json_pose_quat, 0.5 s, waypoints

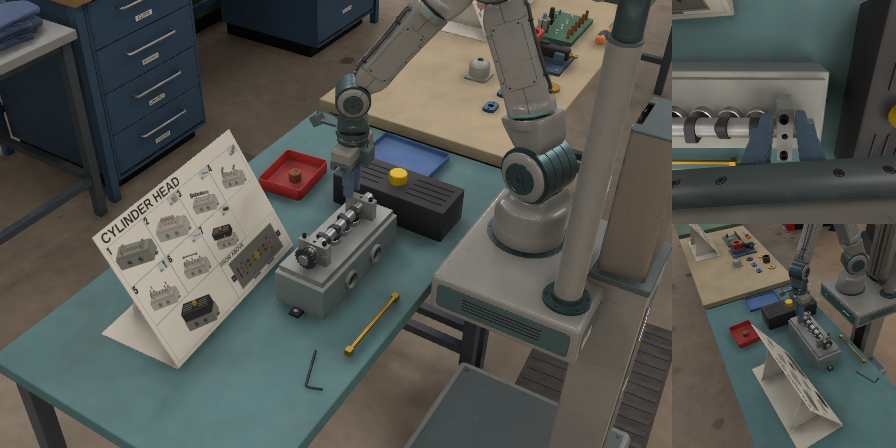R 433 106 158, 0 0 -100, 9 -100 0, 22. Camera -289 1296 1144, 43 -66 -61, -84 -54 0
{"arm": {"position": [0.433, 0.106, 0.158], "rotation": [0.001, 0.999, 0.047, 0.001], "gripper": 0.022}}

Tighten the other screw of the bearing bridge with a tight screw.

{"arm": {"position": [0.434, 0.106, 0.157], "rotation": [-0.001, 0.996, -0.094, 0.003], "gripper": 0.000}}
